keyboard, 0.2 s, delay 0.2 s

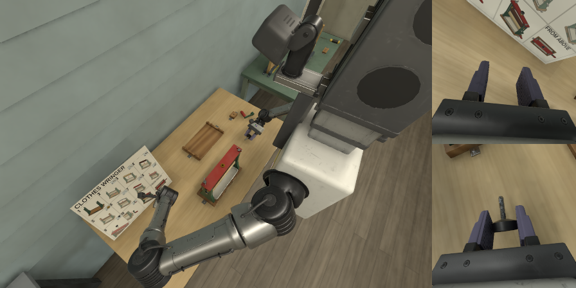R 270 1149 785, -56 63 -54, -68 2 73, 36. L -239 1042 313, -39 91 16, 22 -8 97, 44. Base. Camera 1203, 4 85 53, 100 -4 0

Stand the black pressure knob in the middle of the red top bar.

R> a12 r19 s11 k2 e5 l6 x35
